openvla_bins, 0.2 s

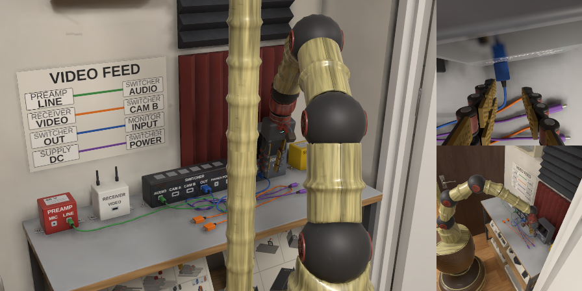R 166 69 1641, -9 83 55, 92 -14 37, 34. Camera 1498, 0 -93 -36

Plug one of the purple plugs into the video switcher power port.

139 123 121 137 170 148 53
